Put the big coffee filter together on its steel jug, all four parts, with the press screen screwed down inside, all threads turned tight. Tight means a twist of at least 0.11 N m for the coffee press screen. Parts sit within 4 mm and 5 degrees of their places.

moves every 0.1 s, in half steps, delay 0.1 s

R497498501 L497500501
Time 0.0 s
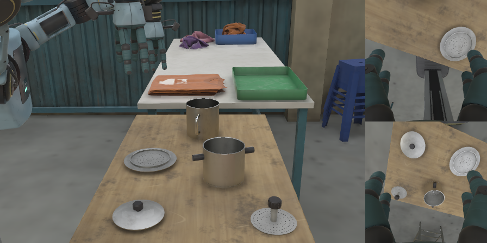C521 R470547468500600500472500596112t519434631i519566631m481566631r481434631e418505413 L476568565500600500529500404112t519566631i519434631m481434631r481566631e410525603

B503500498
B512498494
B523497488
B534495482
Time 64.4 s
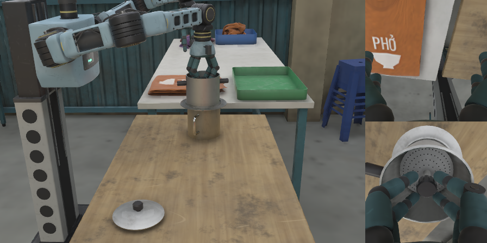C521 R517587580500600500591500541020t519482631i519518631m481518631r481482631e460536529 L506573663502600502504502400112t519579623i519421624m481422624r481578624e451530715

Rt500505500r500504500
Rt500504500i500495500m500495500r500504500
Ri500499500r500504500
Rt500504499i500493498m500494498r500506498
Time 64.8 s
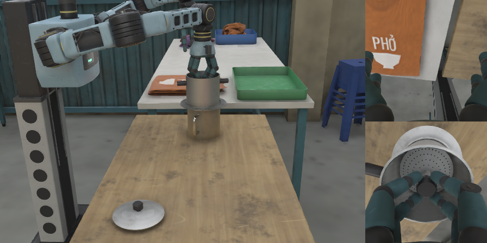C521 R517587580500600500591500541010t519487631i519514631m481512631r481486631e460536529 L506573663502600502504502400112t519579623i519421624m481422624r481578624e451530715

Rt500510495i500483492m500485492r500515493
Rt500514493i500477488m500480489r500519490
R498500499500508500500t500511494i500482490m500483491r500515492
R497500501500524500500t500510496i500484493m500485493r500514494
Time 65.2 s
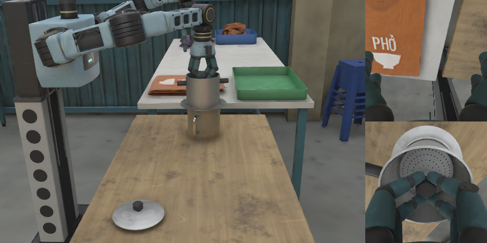C521 R517587580500600500591500541001t519491629i519508629m481508629r481492628e460536529 L506573663502600502504502400112t519579623i519421624m481422624r481578624e451530715

R496502500500554500500i500485493r500513494
R496502500501592498500
R497502498501622498500i500484492
R497502498500640500500t499509496m500484492r500514493
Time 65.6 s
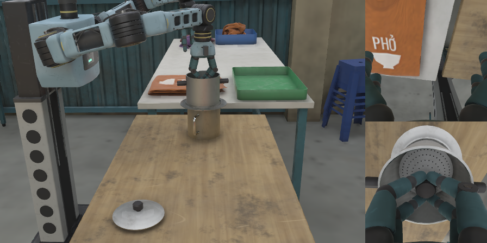C521 R517587580500600500600500500000t520493629i519508629m481507629r481493629e460536529 L506573663502600502504502400112t519579623i519421624m481422624r481578624e451530715

R497502498500648500500
R496502500500650500500e498486506
R496502500500650500500t499508497i500485493m500486493r500513494
R496502500500650500500
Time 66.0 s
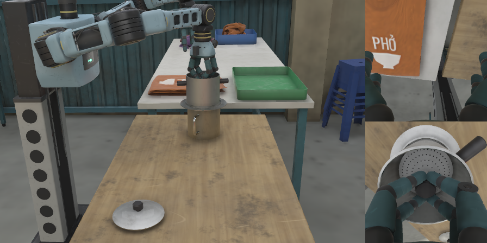C521 R517587580500600500568500427000t520493629i519508629m481507629r481493629e459534529 L506573663502600502504502400112t519579623i519421624m481422624r481578624e451530715

R498502499500650500500t499507497i500486494m500487494r500511495
R498502499500650500500t499506497i500487494m500488494
R498502499500650500500t499505498i500489495m500490496r500509496
R498504499500650500500i500490496m500491496r500508497e497484508
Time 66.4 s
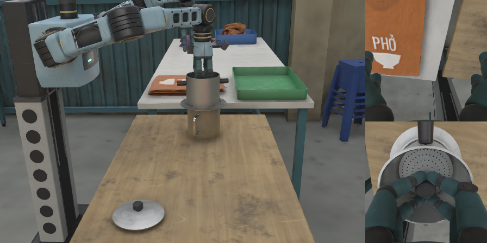C521 R517587580500600500502500400000t520493629i519508630m481507629r481493629e459533530 L506573663502600502504502400112t519579623i519421624m481422624r481578624e451530715

R498504499500650500500t499504498i500491496
R498504499500650500500m500492496r500507497
R498504499500650500500t499504499i500492497m500492497r500507498
R498504499499650502500r500506498
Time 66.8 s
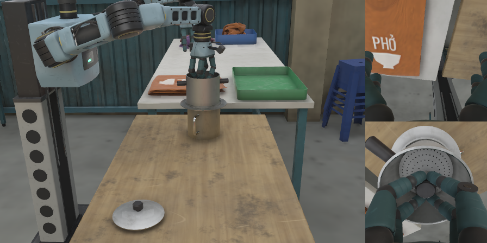C521 R517587580500600500427500431000t520493629i519508630m481507629r481492629e458530530 L506573663502600502504502400112t519579623i519421624m481422624r481578624e451530715

R498504499499650502500i500491496r500507497
R498504499499650502500
R498504499500650500500t499503499i500493498m500494498r500505499e497482512
R499504497500650500500t499502499i500495498m500496498r500503499
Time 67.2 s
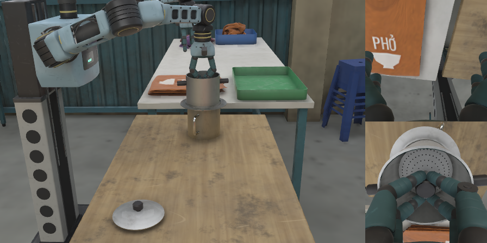C521 R517587581499600500400499508000t520493630i519508630m481507630r481492629e458528532 L506573663502600502504502400112t519579623i519421624m481422624r481578624e451530715

R498504499500650500500t499501500i500496499m500497499r500502500
R498504496499650502500t499500500i500497499m500498499r500501500
R498504496499650502500t499500500i500498499r500500501
R498504496499650502500t499499500i500499500m500499500
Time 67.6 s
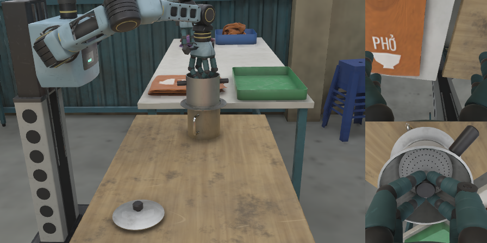C521 R517587581499600500447500585001t520492630i519509630m481508630r481492630e457524533 L506573664502600502504502400112t519579623i519421624m481422624r481578624e451530715

R497504498500650500500m500499500r500499500e494478517
R497504498500650500500i500499500r500499500
R497504498500626500500t499500500i500498499r500499500
R497504498500582500500t499502500i500496499m500496499r500502500
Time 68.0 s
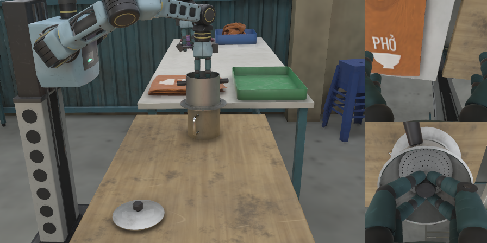C521 R517587581500600500525500597001t519491630i519509630m481509630r481491630e455520536 L506573664502600502504502400112t519579623i519421624m481422624r481578624e451530715

Rt499503499i500495498m500495498r500504499
hold
Rt499501499i500496498m500496498r500502499
R497504498t499500500i500497499m500498499r500501500
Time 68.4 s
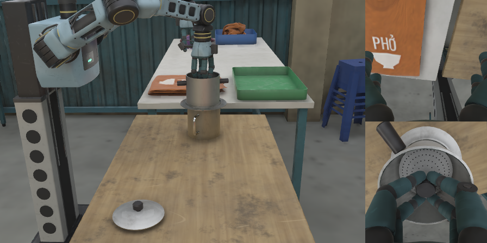C521 R517587581500600500542500591000t519492630i519509630m481508630r481492630e455519536 L506573663502600502504502400112t519579623i519421624m481422624r481578624e451530715

Ri500498499r500500501
R497502498t499498501i500501500m500501500r500498501
R497500498t499493501i500506501m500506501r500494501
R497498498t499491501i500509501m500509501r500491501
Rt499491501i500509501m500509501r500490502
Rt500494500i500508500m500507500r500491501
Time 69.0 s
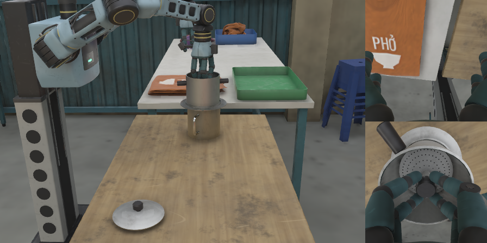C521 R517587580500600500542500591016t518484631i519516631m481515631r481485631e455519536 L506573663502600502504502400112t519579623i519421624m481422624r481578624e451530715

R497498501500492500500t500498500i500503500m500503500r500496500
R498498499500456500500r500499500
R498498499500412500500i500499500
R498498499500380500500
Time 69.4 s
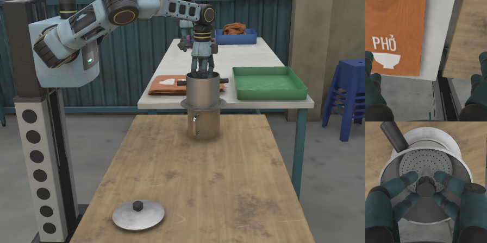C521 R517587581500600500530500595021t519482631i519519631m481518631r481481631e455520536 L506573663502600502504502400112t519579623i519421624m481422624r481578624e451530715

R498500499500364500500
R497500498500360500500
R497500498500358500500
R497498498500358500500
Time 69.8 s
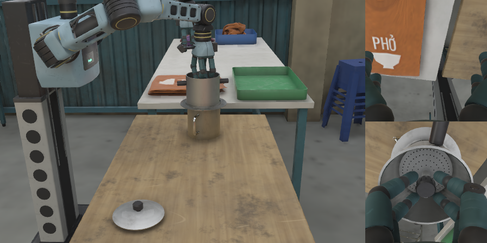C521 R517587581499600500458500591020t519482631i519518631m481518631r481481631e456523534 L506573663502600502504502400112t519579623i519421624m481422624r481578624e451530715

R498500499500358500500e508518495
R498500499500358500500
R498500499500358500500
R498500499502358501500
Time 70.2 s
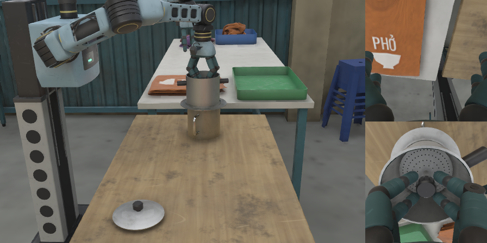C521 R517587581499600500403499525020t519482631i519518631m481518631r481482631e458527532 L506573663502600502504502400112t519579623i519421624m481422624r481578624e451530715

R498498499501358498500
R497498498501358498500
R497498498501358498500
R497500498500356500500e506514499
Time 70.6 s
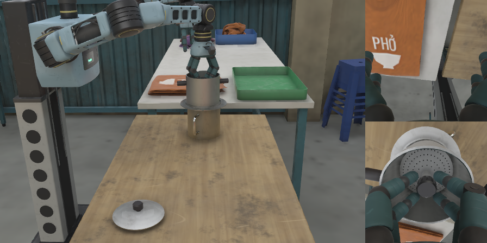C521 R517587580500600500410500457020t519482631i519518631m481518631r481482631e458529531 L506573663502600502504502400112t519579623i519421624m481422624r481578624e451530715

R497500501500356500500
R497500501500358500500
R497500501500358500500
R497498498500358500500
